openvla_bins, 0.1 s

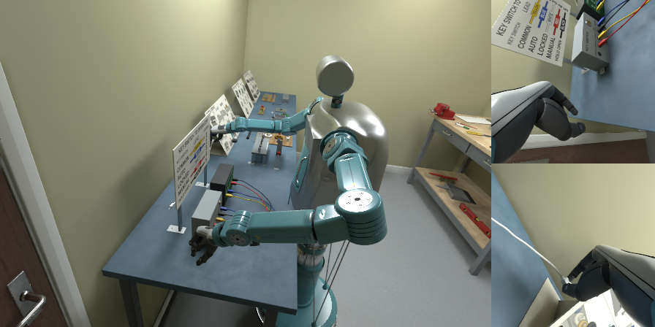R -196 -142 1602, -37 53 76, -91 -38 -18, 1, tips 15 34 124, 16 56 126, 7 45 63. L -146 281 798, -46 86 25, 56 49 -67, 9, tips 15 -29 124, 16 -65 125, 6 -43 74. Base. Camera 770, 8 -88 -48

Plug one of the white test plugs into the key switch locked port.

131 122 134 129 126 130 0 128 128 128 128 128 128 128 127 128 128 128 128 128 128 128 25 128 128 128 128 128 128 128 128 128 128 128 128
